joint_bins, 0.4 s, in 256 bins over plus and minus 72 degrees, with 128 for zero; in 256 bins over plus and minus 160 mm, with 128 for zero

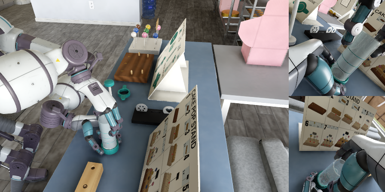R joints -25 115 69 116 68 -96 98, 710 -394 132, 0 1 -100, 62 -78 -1, 66, tips 21 15 153, 33 101 155, 9 101 154. L joints 106 -4 -89 99 3 -90 157, 707 -389 16, 52 -71 -47, -81 -59 0, 38, tips 22 -18 153, 21 -96 155, 9 -55 79. Torso joints 290. Base. Camera 805 -954 667, 5 79 -61, 100 -8 -1

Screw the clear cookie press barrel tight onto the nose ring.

129 116 130 123 146 164 51 142 128 128 128 128 128 128 128 128 128 128 128 128 128 128 128 128 48 128 128 128 128 128 128 128 128 128 128 128 128 128
